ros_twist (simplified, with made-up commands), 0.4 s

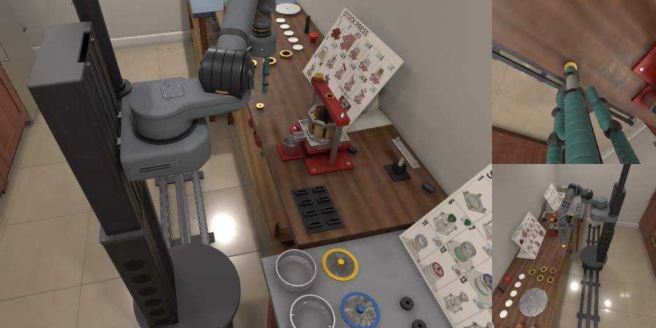R 399 396 907, 0 -1 -100, 97 -25 0, 44. Base. Camera 108 -682 1648, 15 68 -72, 98 -22 -1

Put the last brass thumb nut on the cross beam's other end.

twist: {linear: {x: -0.005, y: 0.004, z: -0.140}, angular: {x: 0.01, y: -0.01, z: 0.04}}
gripper: {position: 0.044}
cmd_vel: {linear: {x: 0.000, y: 0.000}, angular: {z: 0.000}}
